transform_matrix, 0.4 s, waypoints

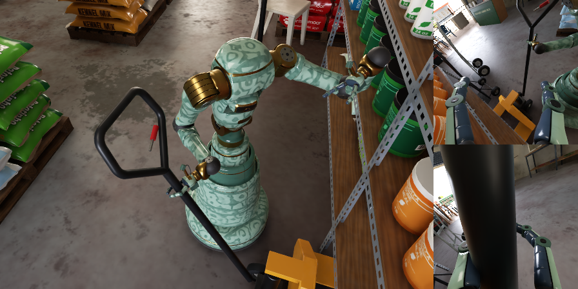R 194 -379 780, 8 -99 -14, -93 -2 -38, 13, tips 0 -12 96, 0 12 97. L 352 122 1078, 6 -89 -45, -89 16 -43, 83, tips 0 50 96, 0 -49 97. Camera 760 -557 1645, -57 37 -73, 54 84 0
right matrix: -0.371 -0.925 0.077 0.194 -0.159 -0.019 -0.987 -0.379 0.915 -0.379 -0.140 0.780; gripper: 0.013; thumb: 0.000 -0.012 0.096; index: 0.000 0.012 0.097
left matrix: -0.451 -0.891 0.056 0.352 -0.423 0.158 -0.892 0.122 0.786 -0.427 -0.448 1.078; gripper: 0.083; thumb: 0.000 0.050 0.096; index: 0.000 -0.049 0.097

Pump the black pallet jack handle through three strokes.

right matrix: -0.469 -0.878 0.098 0.129 -0.240 0.021 -0.970 -0.434 0.850 -0.479 -0.221 0.725; gripper: 0.011; thumb: 0.000 -0.010 0.096; index: 0.000 0.013 0.097
left matrix: -0.452 -0.890 0.057 0.352 -0.424 0.158 -0.892 0.122 0.785 -0.427 -0.449 1.078
